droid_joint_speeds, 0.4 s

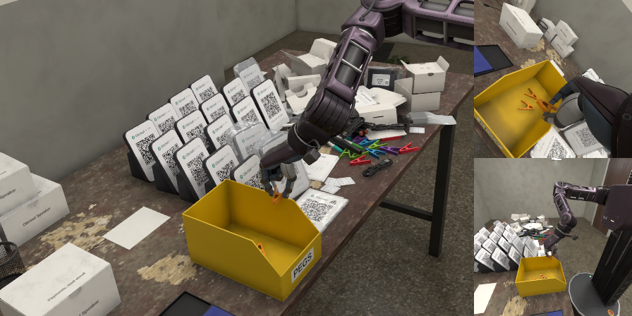R joints 99 9 -117 108 -130 65 -79, 471 86 926, 0 -1 -100, 97 24 0, 7, tips 13 26 104, 13 54 106, 6 37 56, -8 35 49, -18 35 45. Torso joints 677. Camera -38 801 1521, 56 -66 -50, -80 -60 -10

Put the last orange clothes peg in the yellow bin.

[-0.48, -0.32, -0.18, -0.53, -0.34, -0.15, 0.08, 1.00, 0.000, 0.000, 0.000, 0.001, -0.003, -0.001, 0.000, 0.003, -0.007, 0.000, 0.003, -0.003, -0.001, 0.000, -0.006, 0.000]
